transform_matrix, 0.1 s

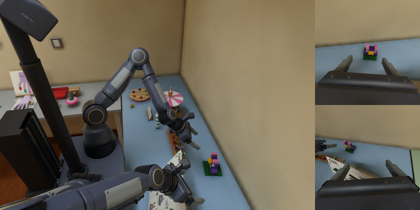R 413 -216 338, 68 18 -71, 25 -97 0, 110. L 556 92 211, 69 -15 -71, -22 -98 0, 90. Base. Camera 236 -565 987, 14 78 -61, 98 -18 -1
right matrix: 0.683 0.254 0.684 0.413 0.179 -0.967 0.181 -0.216 0.708 -0.001 -0.706 0.338; gripper: 0.110
left matrix: 0.691 -0.220 0.688 0.556 -0.158 -0.975 -0.154 0.092 0.705 -0.003 -0.709 0.211; gripper: 0.090
base: 0.000 0.000 0.000

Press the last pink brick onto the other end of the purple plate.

done
